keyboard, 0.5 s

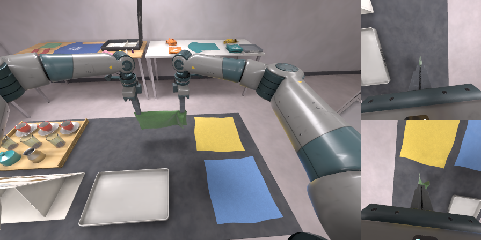R 10 473 540, 0 100 0, 9 0 -100, 2. L -222 472 522, 0 100 0, -8 0 100, 2. Base. Camera 679, 0 72 70, 100 0 0

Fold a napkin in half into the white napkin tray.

R> a1 f1 w2 L> a1 f1 w2 B -16 -2 0.0
